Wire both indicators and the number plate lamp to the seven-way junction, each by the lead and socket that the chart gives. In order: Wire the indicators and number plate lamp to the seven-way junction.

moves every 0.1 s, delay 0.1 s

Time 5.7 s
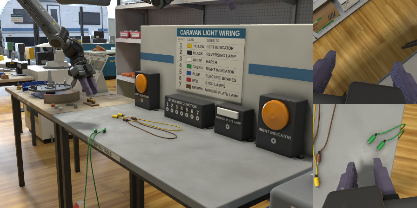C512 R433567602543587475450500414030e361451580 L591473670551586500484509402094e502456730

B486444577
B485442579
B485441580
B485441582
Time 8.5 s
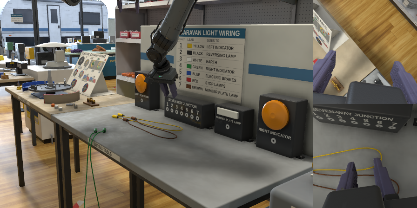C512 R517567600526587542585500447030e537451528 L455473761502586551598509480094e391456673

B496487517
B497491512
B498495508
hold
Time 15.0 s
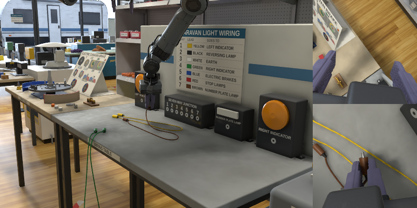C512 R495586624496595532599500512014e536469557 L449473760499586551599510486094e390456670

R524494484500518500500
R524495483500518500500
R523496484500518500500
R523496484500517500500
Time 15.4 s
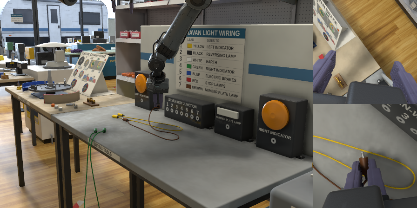C512 R504583618504594532599500488014e538466551 L449473760499586551599510486094e390456670

R524496484500517500500
R524497483500518500500
R523497484500518500500
R523498484500517500500
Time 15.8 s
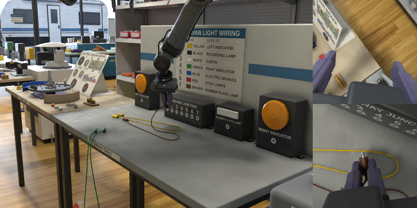C512 R516581610514595530591500458014e540462543 L449473760499586551599510486094e390456670

R524498483500518500500
R523498482500518500500
R523498484500517500500e502492494
R524499485500517500500e502493496
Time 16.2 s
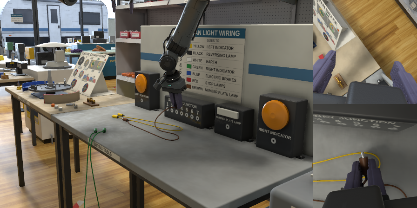C512 R526580603521595525576500435014e541458538 L449473759499586551598510486094e390456670

R523500489500515500500
R520501493499511500500
R515501499499506499500
R509501503500503500500
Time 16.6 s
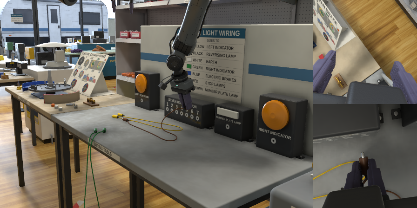C512 R536581599526595520561500421014e541457538 L449473759499586551599510486094e390456670

R504501502
hold
R500500500
hold
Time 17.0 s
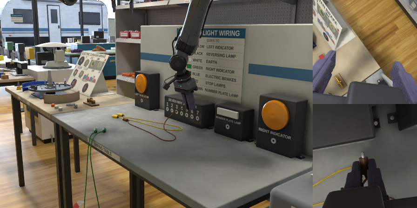C512 R538581599526595520560500420014e541457538 L449473760499586551599510486094e390456670

R500501500
R500507501
R500514501
R500519501
R501522500
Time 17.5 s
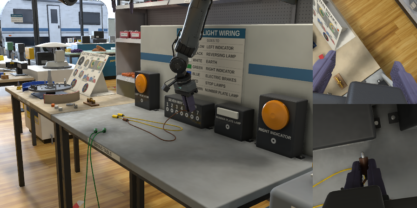C512 R538584600526595520560500420014e541460539 L449473760499586551599510486094e390456670

R502520502
R504516503
R505510503
R504504503
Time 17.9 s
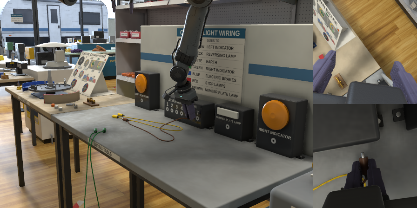C512 R539593601526595520560500420014e538466543 L449473760499586551599510486094e390456670

R504501503
R504500503
R503499502
R503499502
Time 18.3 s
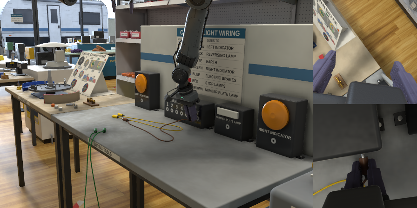C512 R541594602526595520560500420014e538466544 L449473760499586551599510486094e390456670

R504500503
R506499503
R507499505500500499500
R509499506
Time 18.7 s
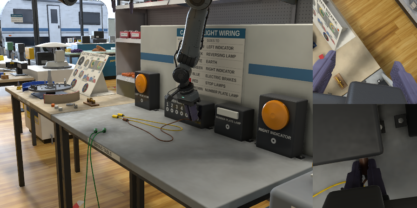C512 R541594603525595519560500420014e538466544 L448473759499586551598510486094e390456670

R510498507
R512498508e501498506
R514498509
R515498510
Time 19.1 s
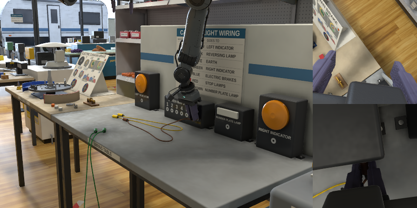C512 R542594604525595519561500421014e538466546 L448473759499586551598510486094e390456670

hold
hold
R509498505
R505498503
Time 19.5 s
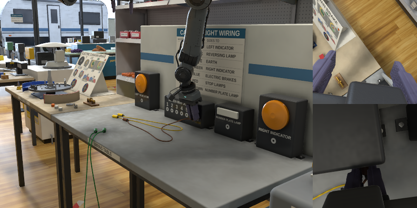C512 R543594604524595518561500421014e538466546 L448473759499586551598510486094e390456670

R502499500
R499500498
R498500498
hold
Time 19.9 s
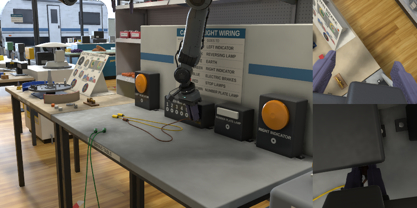C512 R543594604526595519560500420014e538466545 L448473760499586551599510486094e390456670

hold
R498500498500500500517
hold
hold
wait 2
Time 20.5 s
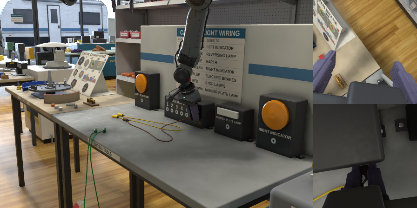C512 R543594604527594520560500420016e538466545 L449473760499586551599510486094e390456670

hold
hold
hold
R497494499
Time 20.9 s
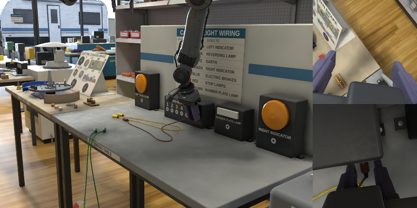C512 R542594603526594520560500420031e538466545 L449473760499586551598510486094e390456670

R493483496500499500500
R486477496500495500500
R476477500500489500500
R470483506500484500500
